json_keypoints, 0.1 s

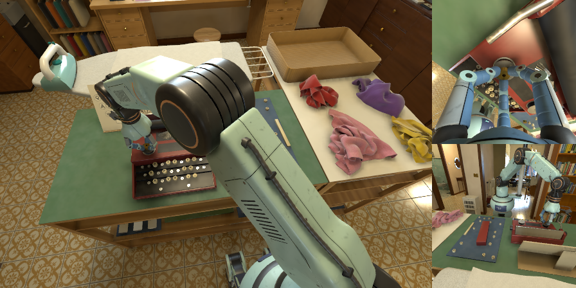R 463 397 927, 0 -1 -100, 44 -90 0, 15, tips 0 -15 146, 14 8 145, -14 7 145. Base. Head -8 56. Camera 42 200 1515, 55 -8 -83, -14 -99 0
{"arm": {"points": [463.4, 397.5, 1046.9, 455.2, 412.4, 926.8, 470.6, 380.7, 927.0], "thumb": [0.0, -15.4, 145.8], "index": [13.9, 7.7, 145.4], "middle": [-13.8, 7.0, 145.4]}, "base": [0.0, 0.0, 0.000], "head": [-0.138, 0.980]}

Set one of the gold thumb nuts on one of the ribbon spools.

{"arm": {"points": [464.1, 397.1, 1046.8, 463.9, 406.6, 926.8, 463.5, 386.3, 926.9], "thumb": [0.0, -1.4, 138.7], "index": [-3.8, -2.5, 134.5], "middle": [3.6, -4.1, 134.4]}, "base": [0.2, 0.0, 0.000], "head": [-0.138, 0.978]}
